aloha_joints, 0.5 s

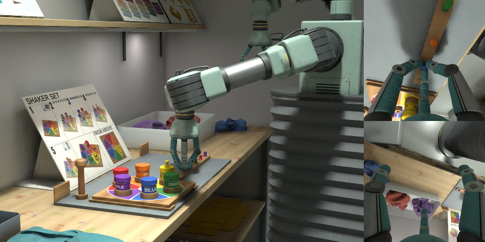R joints -27 133 28 114 -81 84 105, 408 -325 306, 0 0 -100, 0 100 0, 142, tips 0 -82 147, 71 41 147, -71 41 147. L joints 67 50 -83 116 -141 105 -90, 424 238 39, 0 0 -100, -54 -84 0, 9, tips 0 12 147, 11 -6 148, -11 -6 147. Torso joints 396. Base. Camera -368 1642 447, 49 -86 -16, -87 -50 0
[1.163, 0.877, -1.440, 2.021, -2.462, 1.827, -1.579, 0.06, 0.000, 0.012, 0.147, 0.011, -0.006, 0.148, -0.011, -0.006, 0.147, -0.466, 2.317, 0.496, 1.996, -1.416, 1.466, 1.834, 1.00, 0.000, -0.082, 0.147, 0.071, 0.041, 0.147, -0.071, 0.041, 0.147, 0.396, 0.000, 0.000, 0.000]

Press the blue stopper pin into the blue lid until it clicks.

[1.205, 0.893, -1.433, 2.044, -2.436, 1.862, -1.591, 0.00, 0.000, -0.002, 0.139, -0.008, 0.004, 0.135, 0.006, 0.004, 0.136, -0.465, 2.316, 0.496, 1.997, -1.416, 1.466, 1.835, 1.00, 0.000, -0.082, 0.147, 0.071, 0.041, 0.147, -0.071, 0.041, 0.147, 0.396, 0.000, 0.000, 0.000]
